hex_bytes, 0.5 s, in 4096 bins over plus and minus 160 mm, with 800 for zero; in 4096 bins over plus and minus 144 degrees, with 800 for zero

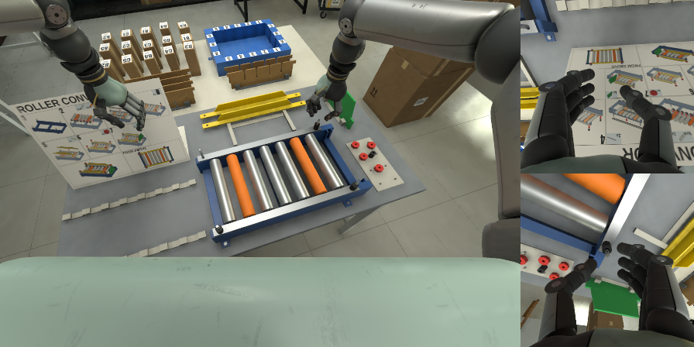R 217 519 543, -2 100 5, -74 -5 67, 31, tips 0 -25 145, 23 23 146, 0 24 147, -23 23 147. L -399 464 446, 0 100 0, -98 0 -18, 38, tips 0 29 145, 23 -27 147, 0 -27 147, -23 -27 146. Base. Head 0 60. Camera 679, 0 87 50, 100 0 0

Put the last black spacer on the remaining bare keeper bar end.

7FC80B79D800800800B608007BE81480084E80C80082C80D80084E80A800800800800800800B1D800800800800800800800800800800800800800800800800800
